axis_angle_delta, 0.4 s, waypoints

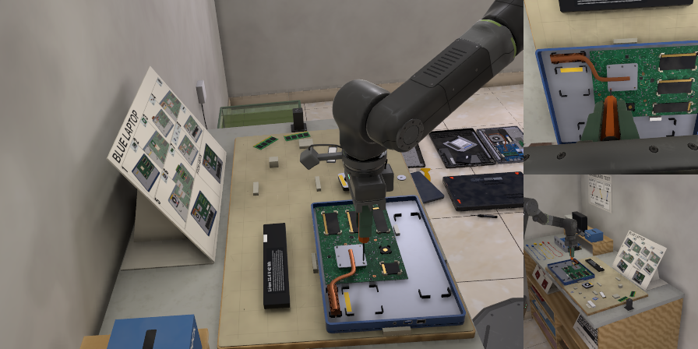R 436 449 131, 0 -1 -100, 48 -88 0, 17. Base. Camera 226 1138 724, 42 -72 -55, -89 -44 -10

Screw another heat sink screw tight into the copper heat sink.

position: -0.1 0.0 -0.2; gripper: 0.0
base: 0.0 0.0 0.0
